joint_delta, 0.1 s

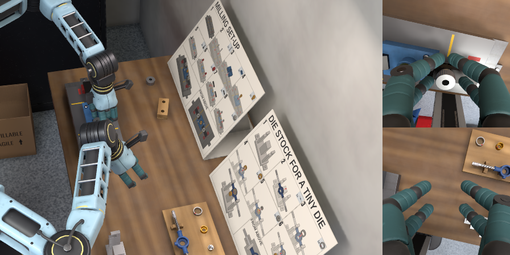R joints 82 54 -80 128 -114 83 -30, 463 -139 1036, 42 10 -90, 24 -97 0, 38, tips 19 -27 131, 19 27 131, -19 27 131, -19 -27 131. L joints 92 41 -103 109 -92 78 -11, 437 129 947, 0 -1 -100, 20 -98 1, 3, tips 19 10 131, 19 -10 131, -19 -26 131, -19 26 131. Torso joints 743. Base. Camera 224 -1083 2387, 24 60 -76, 96 -28 8

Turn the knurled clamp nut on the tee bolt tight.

R500500500500500500500501t500500499i500500500m500501500r500500500 L499521500519493505872499t500500500i500500500m500500500r500500500 B500500500
